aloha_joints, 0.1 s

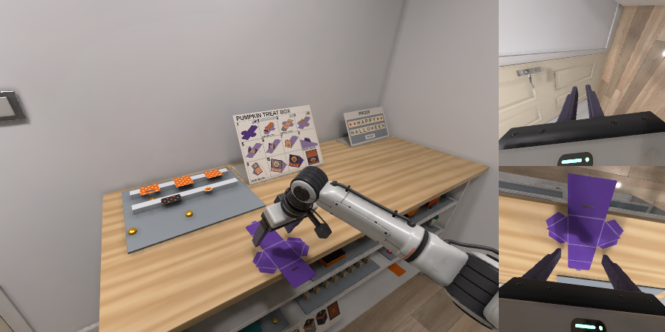R joints 54 38 -50 88 51 -80 24, 621 -233 39, 43 10 -90, -22 98 0, 102. L joints 49 95 -51 119 47 -67 162, 483 555 177, 60 44 -67, -54 -39 -74, 20. Torso joints 355. Base. Head -16 27. Camera 158 -25 523, 85 -25 -46, -28 -96 0
[0.857, 1.662, -0.892, 2.082, 0.819, -1.167, 2.833, 0.16, 0.948, 0.659, -0.871, 1.531, 0.884, -1.388, 0.414, 0.80, 0.355, 0.000, 0.000, 0.000, -0.285, 0.478]

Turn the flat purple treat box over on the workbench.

[0.856, 1.661, -0.892, 2.081, 0.819, -1.166, 2.833, 0.16, 0.800, 0.804, -0.824, 1.770, 0.804, -1.243, 0.505, 0.83, 0.355, 0.000, 0.000, 0.000, -0.285, 0.478]
